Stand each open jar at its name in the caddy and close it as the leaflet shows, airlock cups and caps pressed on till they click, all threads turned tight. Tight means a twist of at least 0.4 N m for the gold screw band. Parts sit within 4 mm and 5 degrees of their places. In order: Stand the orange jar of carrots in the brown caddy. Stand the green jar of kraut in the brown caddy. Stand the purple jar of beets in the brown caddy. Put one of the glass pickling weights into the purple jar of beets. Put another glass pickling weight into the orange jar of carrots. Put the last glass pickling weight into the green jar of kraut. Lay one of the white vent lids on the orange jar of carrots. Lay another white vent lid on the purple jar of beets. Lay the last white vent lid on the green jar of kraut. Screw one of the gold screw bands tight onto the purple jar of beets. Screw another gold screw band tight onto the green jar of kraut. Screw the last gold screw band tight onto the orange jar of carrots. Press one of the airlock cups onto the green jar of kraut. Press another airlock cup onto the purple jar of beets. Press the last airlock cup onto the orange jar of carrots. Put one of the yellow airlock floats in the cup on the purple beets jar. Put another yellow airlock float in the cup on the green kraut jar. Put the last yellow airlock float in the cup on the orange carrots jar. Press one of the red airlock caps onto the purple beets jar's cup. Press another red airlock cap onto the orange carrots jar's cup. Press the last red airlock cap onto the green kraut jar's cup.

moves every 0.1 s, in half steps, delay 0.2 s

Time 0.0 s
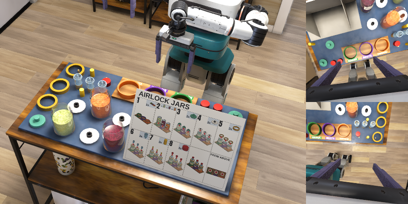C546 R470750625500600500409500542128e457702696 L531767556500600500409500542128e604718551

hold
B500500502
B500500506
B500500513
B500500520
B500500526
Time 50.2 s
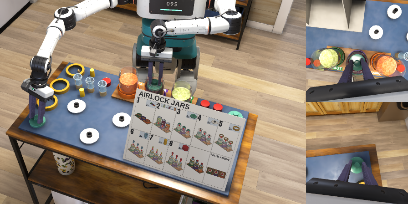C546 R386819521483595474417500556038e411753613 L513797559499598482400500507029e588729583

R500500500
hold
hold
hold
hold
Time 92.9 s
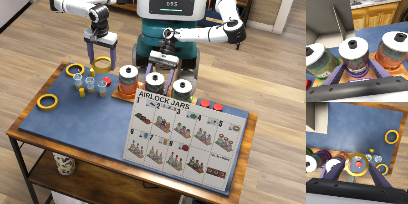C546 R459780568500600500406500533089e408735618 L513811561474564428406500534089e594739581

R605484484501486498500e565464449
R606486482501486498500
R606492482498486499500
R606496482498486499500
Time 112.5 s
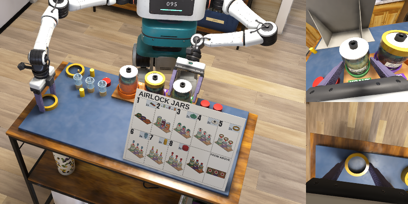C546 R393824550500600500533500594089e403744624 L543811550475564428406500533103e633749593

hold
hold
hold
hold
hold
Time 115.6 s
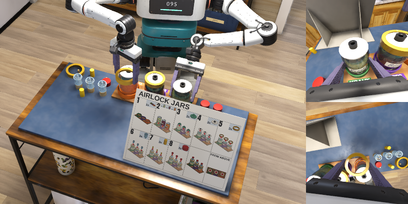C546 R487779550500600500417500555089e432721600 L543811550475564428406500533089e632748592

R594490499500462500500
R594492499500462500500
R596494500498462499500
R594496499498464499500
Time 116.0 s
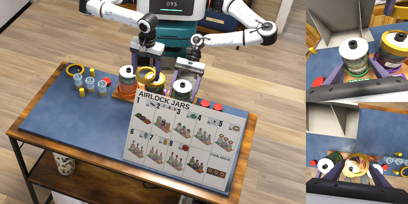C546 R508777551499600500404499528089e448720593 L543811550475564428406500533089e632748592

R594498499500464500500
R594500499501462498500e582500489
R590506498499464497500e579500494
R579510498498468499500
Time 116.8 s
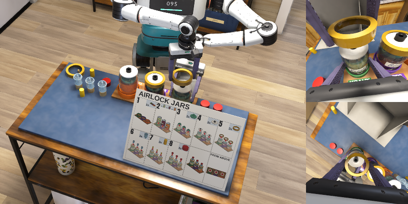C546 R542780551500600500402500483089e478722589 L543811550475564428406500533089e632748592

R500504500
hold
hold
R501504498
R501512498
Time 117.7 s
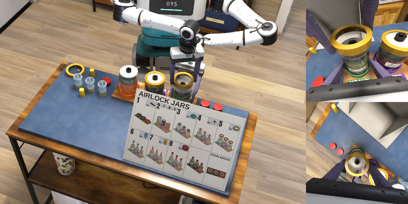C546 R543786550500600500402500482089e478726588 L543811550475564428406500533089e632748593

R500516500
R500514500
R500510500
R500506500
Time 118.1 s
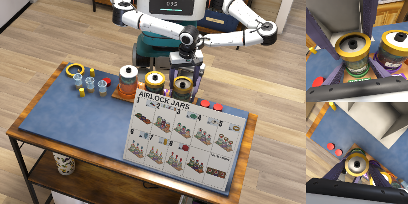C546 R543790550500600500402500482089e478727588 L543811550475564428406500533089e633748592

R500502500
hold
hold
R500502500500524500500
R500502500500552500500
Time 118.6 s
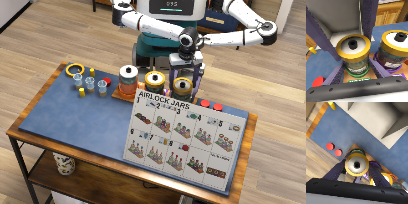C546 R543791550500600500402500482089e477728587 L543811550475565428406500533089e632748592

R500502500500578500500
R500502500500594500500
R500504500500600500500
R500504500500602500500
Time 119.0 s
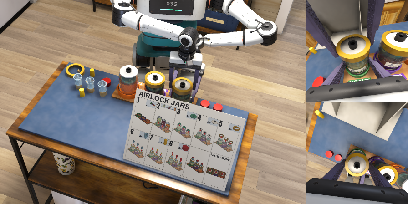C546 R543792550500600500404500527089e478727588 L543811550475565428406500533089e632748592

R500504500500604500500e505486504
R500504500502604501500
R500504500500602500500
R499504502500602500500
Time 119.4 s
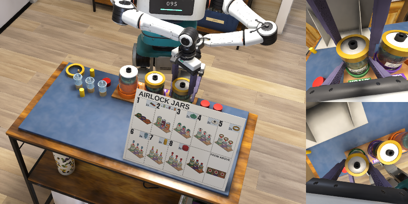C546 R543792550500600500451500587089e478724588 L543811550475565428406500533089e632748592

R499504502502604501500
R499504502500602500500
R499504502500602500500e504484506
R499504502501604498500
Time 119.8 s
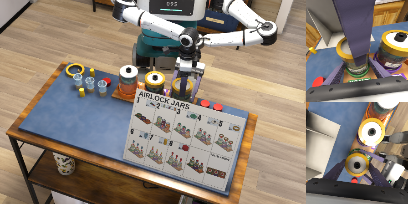C546 R543792550500600500528500596089e479722589 L543811550475565428406500533089e632748592

R499504502501604498500
R499504502500602500500
R501504503502602501500
R501504503503602499500
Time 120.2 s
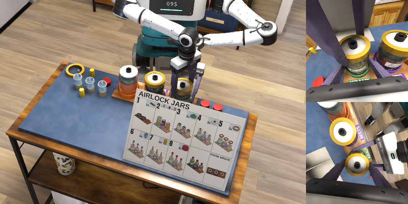C546 R543792550500600499588500548089e480719591 L543811550475565428406500533089e632748592

R501504503501602498500
R501504503501602498500e507480509
R501504503501602498500
R501504503501604498500
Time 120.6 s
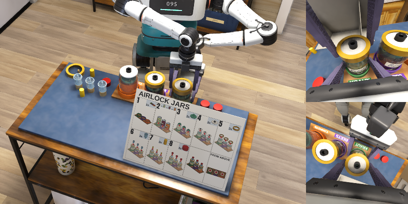C546 R543792550500600500598500481089e481717592 L543811550475565428406500533089e632748592

R502504501500604500500
R502504501500602500500
R502504501500602500500
R502504501500598500500
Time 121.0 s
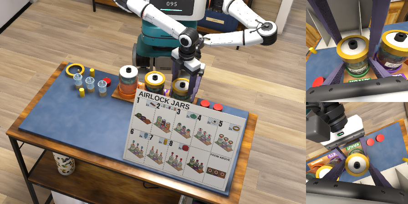C546 R543792550499600500547500412089e484712594 L543811550475565428406500533089e632748592

R502504501498576499500
R502504501500550500510
R502504501500526500508
hold
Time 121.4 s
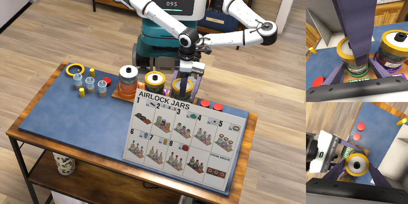C546 R542792550500600500485500401089e486710596 L543811550475565428406500533089e632748593

hold
R500498500498494499500
R500498500500474500500
R500500500500450500500
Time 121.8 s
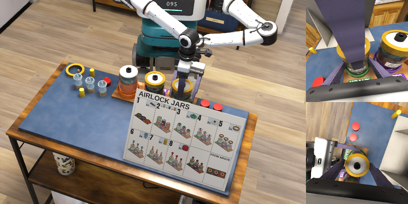C546 R543793550500600500478500402097e485709596 L543811550475565428406500533089e632748592

R500502500500424500500
R500500500500406500500
R501500498500400500500
R500500500500398500500
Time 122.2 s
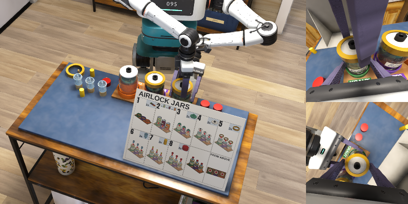C546 R543793550500600500523500403097e483712594 L543811550475565428406500533089e632748593

R500500500500398500500e494510494
R500500500500400500500
R500500500500400500500
R500500500500398500500
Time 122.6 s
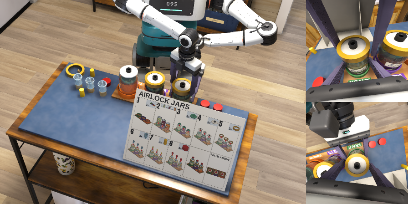C546 R543793550500600500585500447097e482715592 L543811550475565428406500533089e632748592

R500502500500398500500
R500500500500398500500
R500500500500398500500
R503500499500400500500
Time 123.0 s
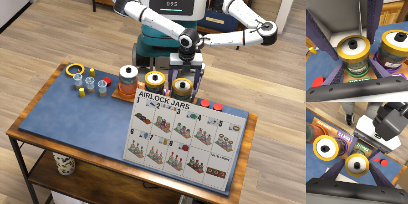C546 R543793550500600500599500513097e480718591 L543811550475565428406500533089e632748592

R500502500500400500500
R500500500500398500500
R500500500500398500500
R500500500500398500500e497508497
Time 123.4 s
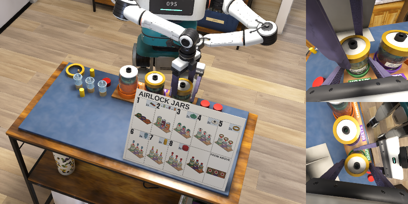C546 R543793550500600500553500585097e479722589 L543811550475565428406500533089e632748593

R500500500500398500500
R502500501500400500500
R500502500502400501500
R500500500500398500500
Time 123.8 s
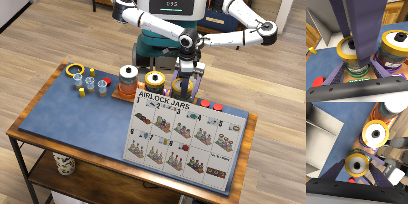C546 R543793550500600500478500597097e478725588 L543811550475565428406500533089e632748592

R502500501500398500500
R500500500500398500500
R500500500500398500500
R500500500500404500500
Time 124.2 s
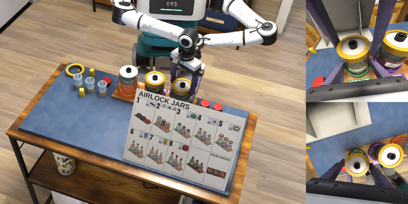C546 R543793550500600500415500553097e478727587 L543811550475565428406500533089e632748592

R500500500500426500500
R500500500500450500500
R500500500499474502500
R500500500
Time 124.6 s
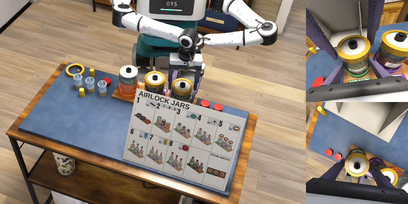C546 R543793550501600500400501492097e477729587 L543811550475565428406500533089e632748592

R500500500500500500500
R500500500500502500479
hold
R500500500500500500500
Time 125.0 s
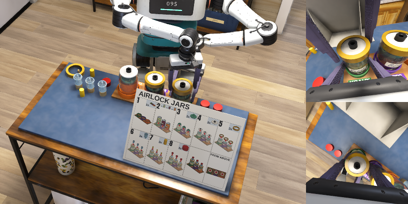C546 R543793550500600500401500485097e478729587 L543811550475565428406500533089e632748593

hold
hold
hold
hold
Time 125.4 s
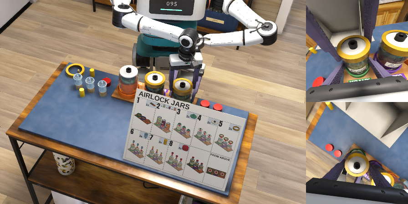C546 R543793550500600500401500485089e478729587 L543811550475565428406500533089e632748592

hold
R500500500500526500500e499490504
R500500500500554500500
R500500500500578500500
R500500500500598500500
R500500500500606500500
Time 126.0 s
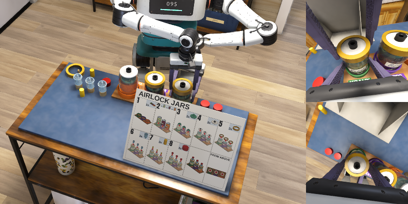C546 R543793550500600500400500505089e478728587 L543811550475565428406500533089e632748592

R500500500500608500500
R500502500500608500500
R500502500500606500500
R500502500500606500500
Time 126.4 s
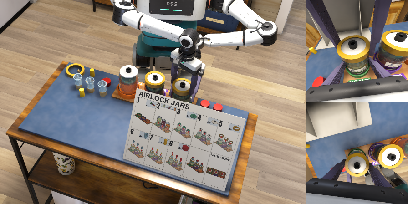C546 R543793550500600500441500581089e478726588 L543811550475565428406500533089e632748592

R499502502500608500500e500482506
R499502502500608500500
R499502502500608500500
R499502502500608500500
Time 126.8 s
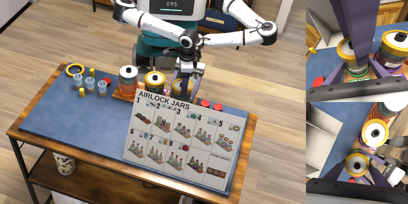C546 R543793550500600500520500598089e479723589 L543811550475564428406500533089e632748592

R499502502500606500500
R499502502500606500500
R499502502500608500500
R499502502500608500500e510480508
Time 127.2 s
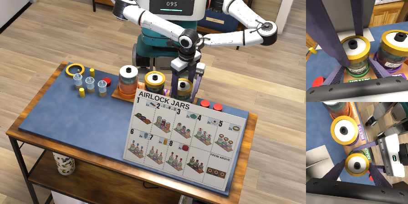C546 R543793550500600500585500552089e479720590 L543811550475564428406500533089e632748592

R501502503500606500500
R501502503500606500500
R501502503500608500500
R501502503500608500500
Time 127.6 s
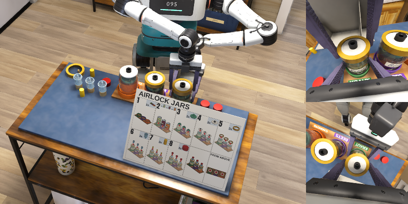C546 R543793550500600500596500473089e481716592 L543811550475564428406500533089e633748593

R501502503500606500500
R501502503500606500500
R501502503500602500500
R502502501500582500500
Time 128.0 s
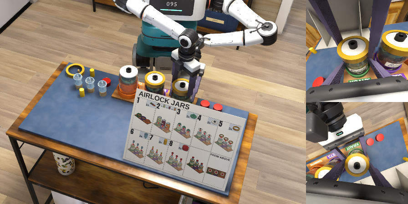C546 R542793550500600500554500416089e482714593 L543811550475564428406500533089e633748593

R498502499500558500500
R496500499500538500500
hold
R498500499
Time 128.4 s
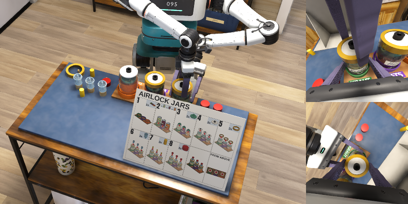C546 R543794550500600500500500400089e484711595 L543811550472564429407500537090e634748594

hold
hold
hold
hold
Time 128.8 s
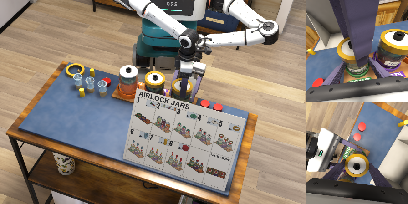C546 R543794550500600500497500400089e484711595 L543811551472564429407500537089e634748593

hold
hold
R499500497500508500510 L501500498500492500514
R499500497500508500508
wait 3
L500502500
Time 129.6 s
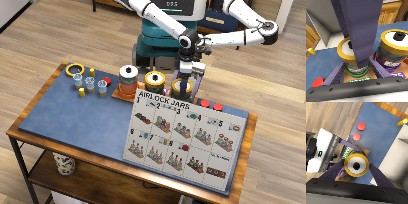C546 R542794550500600500495500400099e484711595 L543811551473564428406500535089e633748593

R499496502
R499490502
R500474500 L500496500
R500452500 L500490500503500499500
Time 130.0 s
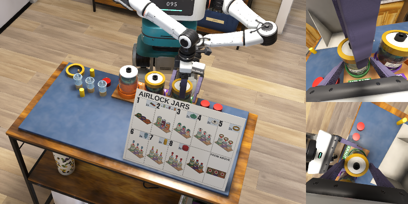C546 R542793550500600500493500400097e484711595 L543811550475564428406500533103e632748592

R482442509500486500508e482468515 L500472500505500498500
R450448523500464500500e445458517 L500448500510500495500
R420462533500446500500e411460517 L500432500515500493500
R403476540502432501500e393470522 L498426499517500493500
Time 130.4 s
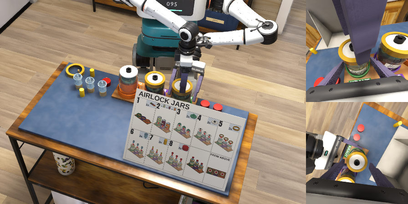C546 R541784550500600500498500400097e483707597 L543808550475566429406500533103e632745593

R397484544502426501500 L498424499519500494500
R394492547502424501500 L500424500519498494500
R394496547502424501500 L492434506515500495500e483450505
R392500547502424501500 L475454510510502497500
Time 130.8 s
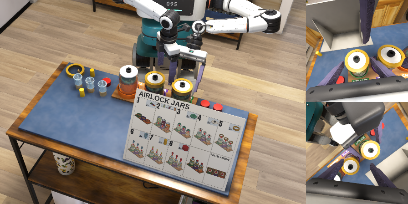C546 R518778560500600499551499414105e453699603 L543789550479577439406500533103e632729594

R392504547502424501500 L454472518505504498500
R392508547501424503500 L425480527503508499500
R393510545501424503500 L406484532500510500500
R393512545501424503500e408542561 L401486535500510500500e411476477
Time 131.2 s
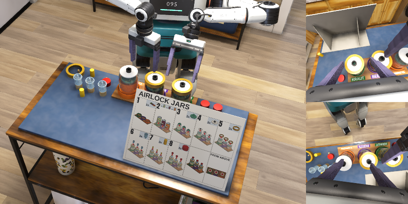C546 R495778570501600499590499457105e428705613 L535780553479581445407500536103e622723591

R394516547502424501500e415548567 L401488535500510500500e409476483
R394518547501426503500e420556571 L400488537500510500500e408482489
R393522545501426503500e428564577 L400490537499512502500e409488493
R395524546501426503500e438568580 L398494536499512502500e409492500
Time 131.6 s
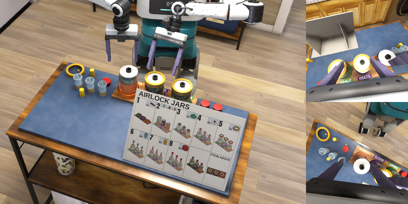C546 R471781580501600499599499514105e408716628 L513777561476581447410501543103e601718587

R395528544501426503500e447574583 L403500534499510502500
R395532544501428503500e459576585 L412510533499510502500
R399538545501430503500 L434518525499508502500
R402544544501430503500 L464524513
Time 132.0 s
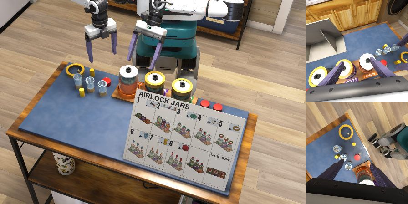C546 R448786590501600499575500566105e396733647 L491776568471581449413501549103e582717587

R405554541501432503500 L488522504
R410564538503438503500 L497516501
R425570533503448503500 L500506500
R445576523501462503500
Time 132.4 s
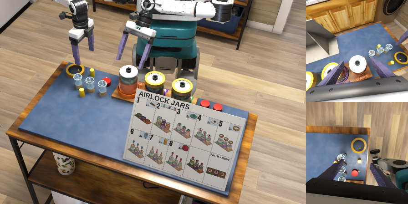C546 R427797599501600499532501595105e393751666 L484781571470581450414500552103e577719587

R466568513501478503500
R483550507501490503500
R495530502
R498514499
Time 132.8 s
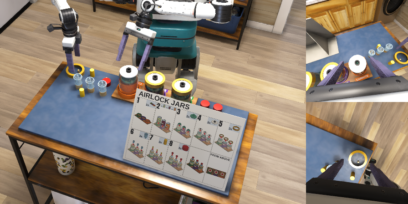C546 R417812603500600500507500600105e395757674 L484781571470581450414500552103e577719587

R500506500
hold
hold
R501504503 L500508500
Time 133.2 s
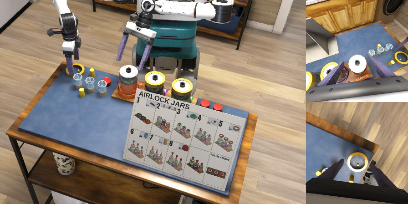C546 R416815603500600500507500600105e395757675 L484781571470581450414500552103e577719587

R501512503 L500518500497500501500
R501526503499502497500 L500540500492502506500
R501536503 L500558500487502508500
R501532503 L500568500487500508500
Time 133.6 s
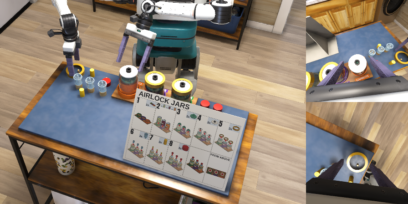C546 R417818604500600500507500600105e395757676 L484786571468579447415500552103e577722586

R500524500 L500570500486500510500e487530493
R501514498 L500570500486500510500
R500506500500500500471 L502566501487500508500
L501554503489500507500
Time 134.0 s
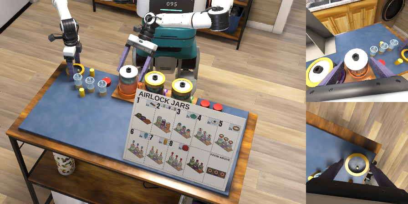C546 R417823604501600500508500600105e395757676 L484799571463571440415500552103e576727585

R500500500 L500538500492500506500
L500520500
L502508501498500499500
hold
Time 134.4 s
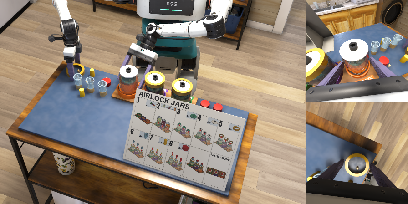C546 R417824604501600500508500600101e395757676 L484810571460565435415500552103e572735584

L500502500
L500502500500500500473
hold
hold
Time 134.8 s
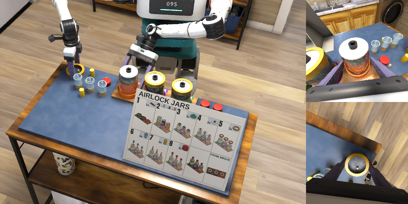C546 R417824604501600500508500600089e395757676 L484811571460564435415500552103e572736584

hold
hold
hold
hold
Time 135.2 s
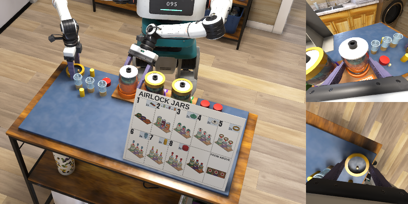C546 R417824604501600500508500600089e395757676 L484811571460564435415500552089e572736584

hold
hold
hold
R502500501
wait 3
R500492500
R500480500
R502460501
R504440499502496501500
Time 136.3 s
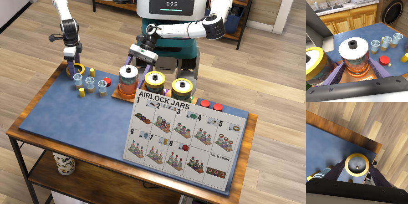C546 R417823604501600500508500600089e395757676 L484811571460564435415500552089e572736584

R519422490502484501500
R539412480500470500500
R559416470500454500500
R573424462500442500500
